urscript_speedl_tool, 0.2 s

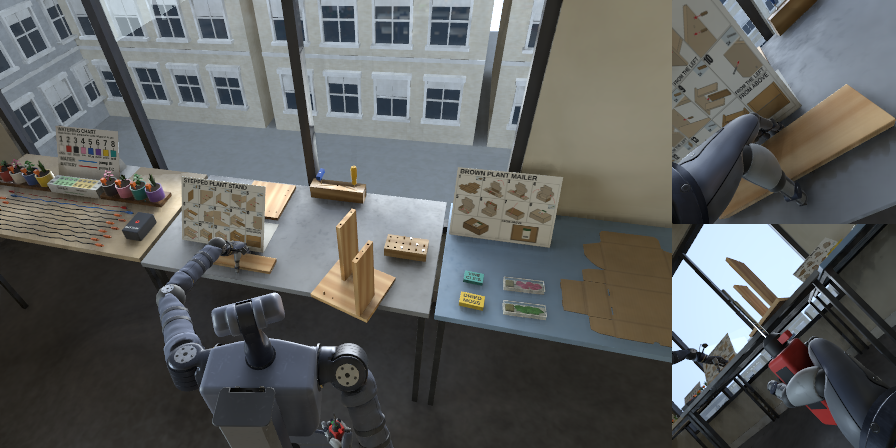R -153 1600 703, -68 -7 73, 71 -27 65, 0, tips 24 33 125, 21 47 113, 6 33 95, -8 32 95, -26 44 104. L -522 1410 1340, 0 100 0, -28 0 -96, 96, tips 15 10 124, 21 -104 125, 4 -104 125, -13 -105 121, -27 -101 104. Base. Camera 2225, -5 67 74, 100 8 0

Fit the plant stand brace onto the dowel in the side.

speedl(in_tool([0.000, 0.000, 0.000, 0.00, 0.00, 0.00]), a=5) # right
rq_move(255) # right
set_thumb([0.000, 0.000, 0.000]) # right
set_index([0.000, 0.000, 0.000]) # right
set_middle([0.000, 0.000, 0.000]) # right
set_ring([0.000, 0.000, 0.000]) # right
set_little([0.000, 0.000, 0.000]) # right
speedl(in_tool([0.001, -0.001, 0.002, 0.00, 0.00, 0.00]), a=5) # left
rq_move(3) # left
set_thumb([0.000, -0.020, 0.003]) # left
set_index([0.000, 0.020, 0.004]) # left
set_middle([-0.001, 0.024, 0.002]) # left
set_ring([-0.001, 0.024, 0.003]) # left
set_little([0.001, 0.030, 0.013]) # left
set_base([0.000, 0.000, 0.00])
